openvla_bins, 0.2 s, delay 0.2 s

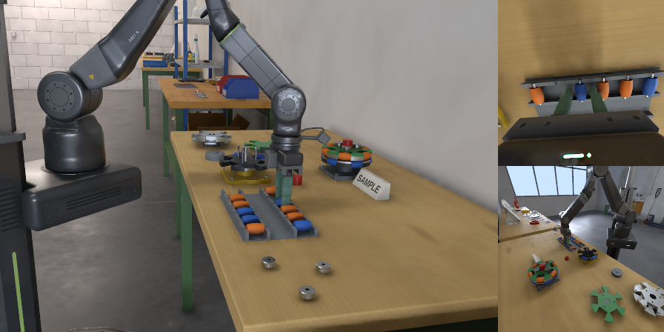R 79 75 1065, -4 96 27, 23 27 -93, 34. Base. Camera 388, 3 -96 -27

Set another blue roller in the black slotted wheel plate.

128 128 128 128 127 128 78 128 128 128
